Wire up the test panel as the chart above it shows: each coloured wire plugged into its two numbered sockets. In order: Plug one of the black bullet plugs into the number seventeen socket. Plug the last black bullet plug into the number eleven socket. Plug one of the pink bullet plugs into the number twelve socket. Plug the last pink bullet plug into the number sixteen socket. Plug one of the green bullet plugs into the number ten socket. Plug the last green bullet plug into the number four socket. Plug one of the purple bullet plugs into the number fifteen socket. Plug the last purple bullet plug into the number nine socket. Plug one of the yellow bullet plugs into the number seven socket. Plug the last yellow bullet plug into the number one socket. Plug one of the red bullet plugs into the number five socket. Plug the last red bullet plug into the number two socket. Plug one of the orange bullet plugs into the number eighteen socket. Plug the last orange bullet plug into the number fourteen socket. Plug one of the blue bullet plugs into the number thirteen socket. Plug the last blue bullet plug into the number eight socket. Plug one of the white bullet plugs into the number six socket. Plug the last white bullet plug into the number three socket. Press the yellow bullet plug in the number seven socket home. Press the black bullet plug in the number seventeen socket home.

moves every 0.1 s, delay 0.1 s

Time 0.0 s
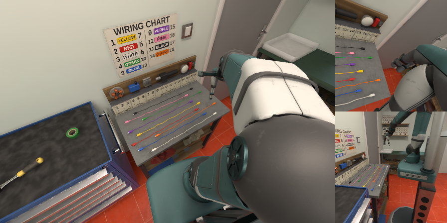C552 R552607369499600500528500596096t515488623i521606624m504606625e525528259

hold
Rm500498500
Ri498500500m500481499
Ri496500500m500456485
Ri495500500m501444462
Ri496500500m502456456
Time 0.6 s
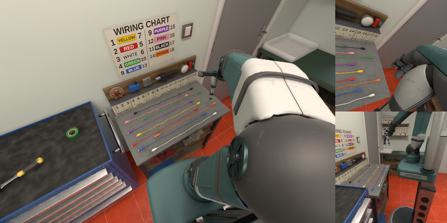C552 R552607369499600500528500596087t515488623i519605624m504575619e525528259

Rm502480467
Rm501495485
Rm501498493
Rt500501501i500498501m500500495
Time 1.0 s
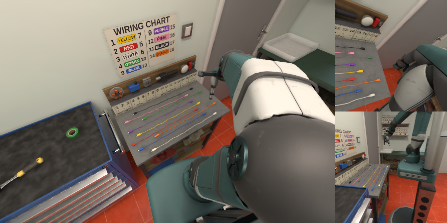C552 R552607369499600500528500596072t515488623i516605624m506544579e525528259

R494508503500498500500t500511501i500483501m500500496
R486520509500495500500t500512501i500484501
R475534513500492500500t500513501i500487500
R467543515500489500500t500509501i499489500
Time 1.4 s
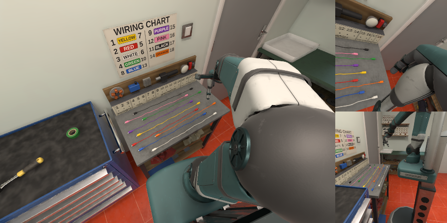C552 R548613372499600500523500597055t515496624i516590625m506544574e526528262

R460548511500488500500i499487500
R457549507500488500500t500503498i500487500
R459544503501488500500t500507499i500488500
R464537499501490500500t500510500i500488500
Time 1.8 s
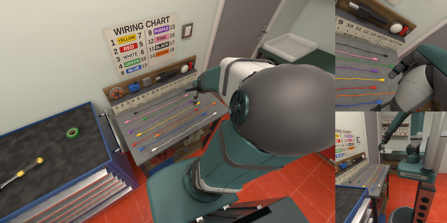C552 R531634376500600499504501600038t515506625i515575625m506544574e530527278

R475525497501493501500t500511500i500488500
R487511498500497501500t500511500i500494500
Rt500510500i500496500
Rt500511500
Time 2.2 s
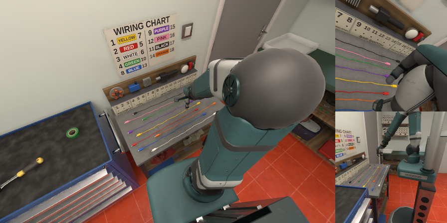C552 R525641375500600500499500600022t515517625i515565626m506544574e530527283

Rt500511500
Rt500504499i501494499
Rt500501500i500499500
Rt500505499i501495499 B500500498
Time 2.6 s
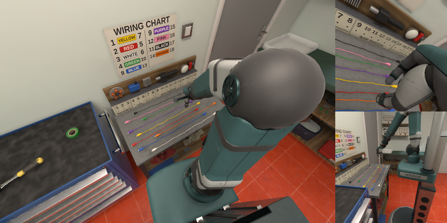C552 R525641375500600500499500600011t515527624i516562625m506544574e530527283

Rt501514497i502489496m500500497 B498500493
Rt500502500i500500499m500500501 B496500485
Rt500499501i499505501m500500501 B494500475
B492500466
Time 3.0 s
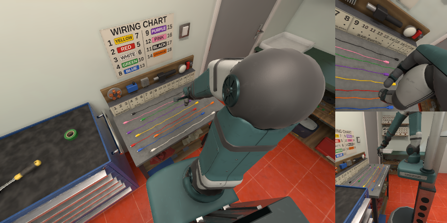C552 R525641375500600500499500600001t516534623i517556623m506544573e529527283

B490500457
R501500500 B489501450
B487501443
R501500501500500500500 B485501437
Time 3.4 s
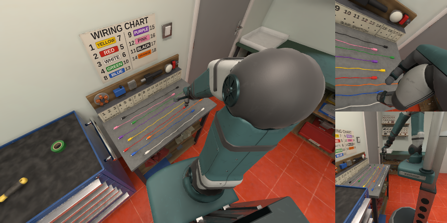C552 R525641375500600500499500600008t515530625i516562625m506544575e530527283

B484501431
B483501426
B481501421
B480501418
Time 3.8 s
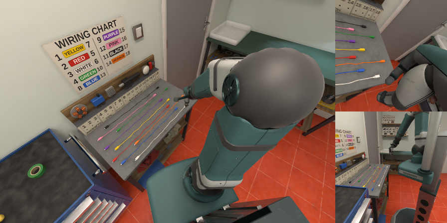C552 R525641375500600500499500600008t515530625i516562625m506544575e530527283

B480502416
B480502414
B480502414
R501500499 B480502415
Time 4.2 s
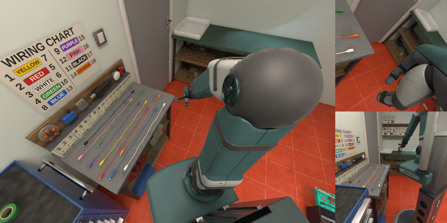C552 R525641375500600500499500600008t515530625i516562625m506544575e529527284

B480502417
B481502419
B482502422
B483501427
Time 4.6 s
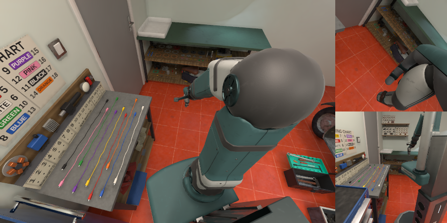C552 R525641375500600500499500600008t515530625i516562625m506544575e529527284

B484501433
R500500500 B485501438
B487501443
B488501451
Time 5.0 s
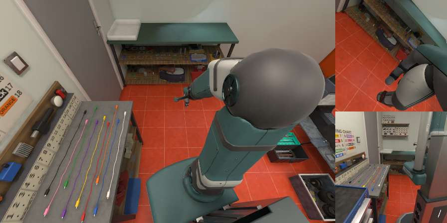C552 R525641375500600500499500600008t515530625i516562625m506544575e529527284

B490501459
R499500500 B492501467
B495501476
B497501485
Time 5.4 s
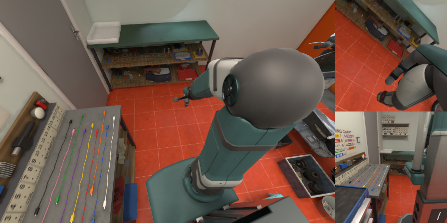C552 R525641375500600500499500600008t515530625i516562625m506544575e530527283

hold
B506501498
B517501500
R499500502 B531500498
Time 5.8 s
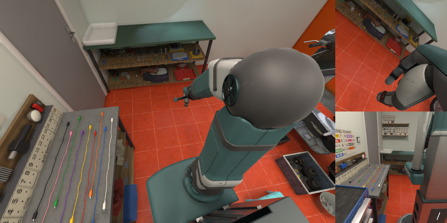C552 R524641376500600500499500600008t515530625i516562625m506544575e530527283

R499501503 B542500495
B551500496
B558500497
B564500497
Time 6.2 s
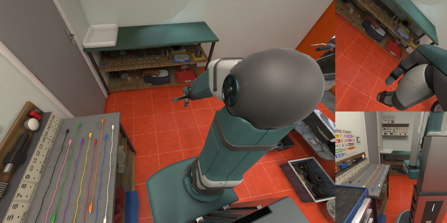C552 R525641375500600500499500600008t515530625i516562625m506544575e530527281

B567500497
B568500498
B564500498
B559499498
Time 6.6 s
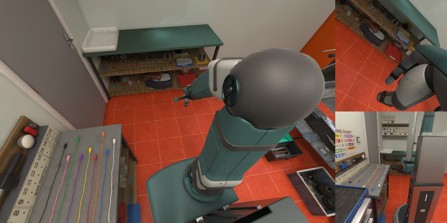C552 R525641375500600500499500600008t515530625i516562625m506544575e531527280

B551499498
B542499500
B530500501
B518500500
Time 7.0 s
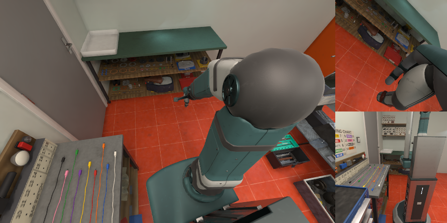C552 R525641375500600499499501600008t515530625i516562625m506544575e530527281

B507500501
B501500506
B500500515
B502500525
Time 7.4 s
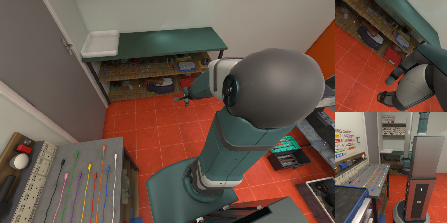C552 R525641375500600500499500600008t515530625i516562625m506544575e530527283

R499500501 B503500532
R499500500 B503500539
B504500545
B505500553
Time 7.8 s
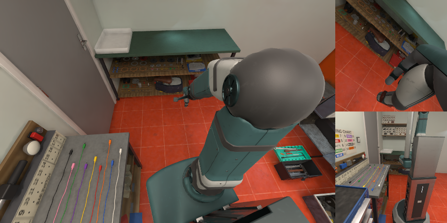C552 R524641375500600500499500600008t515530625i516562625m506544575e530527283

B505500559
B505500564
B506500569
R499500500 B507500575
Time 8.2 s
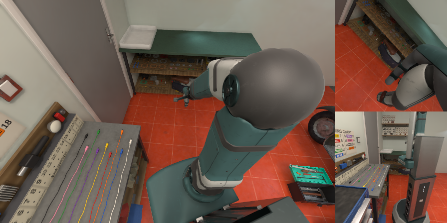C552 R524641375500600500499500600008t515530625i516562625m506544575e530527283

B507500579
B507500582
B507500584
B508500587
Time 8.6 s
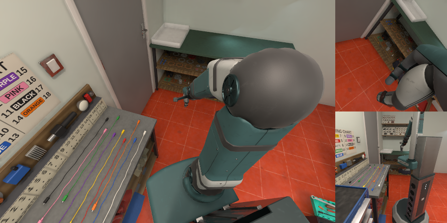C552 R524641375500600500498500600008t515530625i516562625m506544575e530527283

B508500587
B508500588
B508500587
B508500585
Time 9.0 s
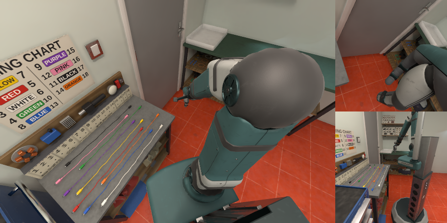C552 R524641375500600500498500600008t515530625i516562625m506544575e530527283

B507500583
B507500581
B507500577
B507500573
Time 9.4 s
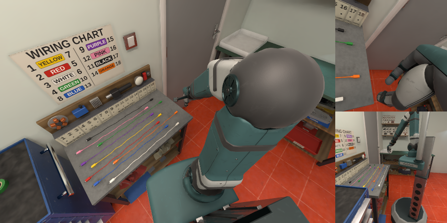C552 R524641375500600500498500600008t515530625i516562625m506544575e530527283

B506500567
B506500561
B505500555
R500500500 B504500548
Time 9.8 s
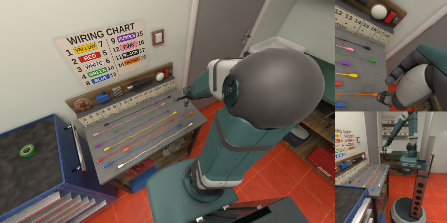C552 R524641375500600500498500600008t515530625i516562625m506544575e530527283

B504500540
B504500533
B503500525
R500500501 B501500517
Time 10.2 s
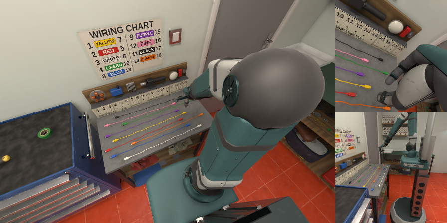C552 R524641375500600500498500600008t515530625i516562625m506544575e530527283

R501500500 B500500509
hold
hold
R500501502 B500500500
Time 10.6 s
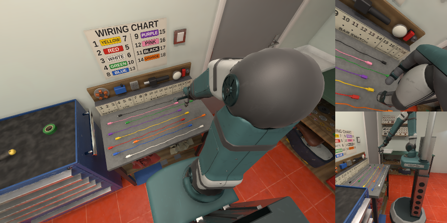C552 R525641375500600500499500600008t515530625i516562625m506544575e530527283

R501507510500498498500
R501515520501496497500
R502525532501494495500
R502531540502492494500
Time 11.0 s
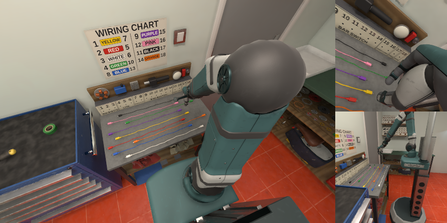C552 R525645381503600500495500600008t515530625i516562625m506544575e530528290

R503535545502490492500
R503536547503490492500
R503537548503490492500
R503538549503490492500
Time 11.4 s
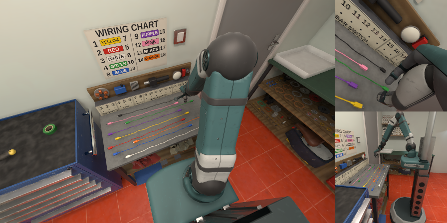C552 R527660400513599503481499598008t515530625i516562625m506544575e529536314

R503538549503491492500
R503538549503491493500
R503537549503492493500
R503537548502493494500
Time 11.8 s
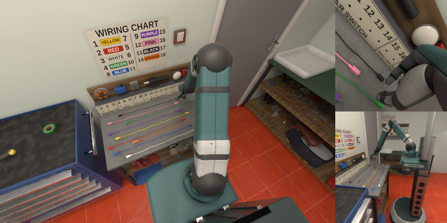C552 R528676420523597508468500595008t515530625i516562625m506544575e529551335

R503536547502495495500
R503533544502496496500
R502527536
R501520527502499499500
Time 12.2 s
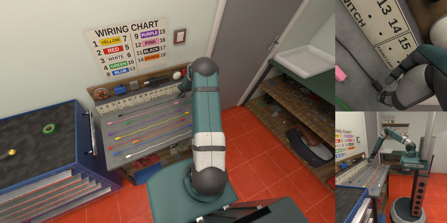C552 R530691440529595511461501592008t515530625i516562625m506544575e530573351

R500511515
hold
R500499501
hold
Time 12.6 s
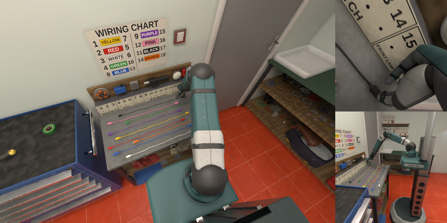C552 R531694444529595512461500592008t515530625i516562625m506544575e530578354

hold
hold
R501508499499501500500
R501516499499502501500
R501518499
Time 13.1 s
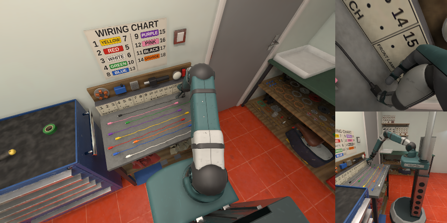C552 R531696444529595512462500592008t515530625i516562625m506544575e530578354

R500513499
R500507499
hold
Ri500501500
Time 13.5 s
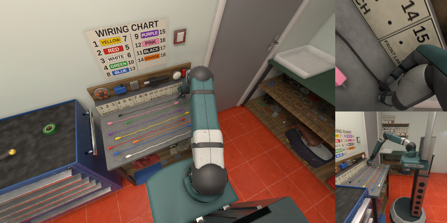C552 R531700445528595512463500593008t515530625i515563625m506544575e530582356

hold
Rt500506500i500496500
R500502500
R500501500
Rt501506500i501495500
Rt500501500i500498500
